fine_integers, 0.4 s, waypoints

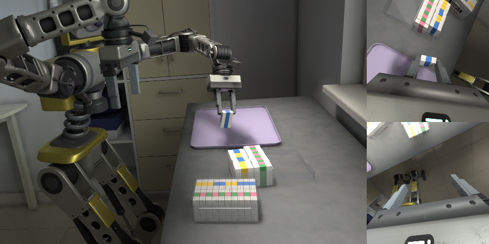R 317 -343 309, 0 0 -100, 0 -100 0, 110. L 491 52 142, 13 -54 -83, -88 -45 15, 37. Base. Camera 664 -1103 518, -26 91 -33, 97 24 -8
31656,-34251,30854,31397,-9,-8,11000,49133,5224,14152,22969,-13459,5672,3722,0,0,0

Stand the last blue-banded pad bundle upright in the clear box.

31646,-34247,30850,31400,-9,-10,11000,51291,-1326,13368,20400,-15109,8470,3623,-2,-4,-3
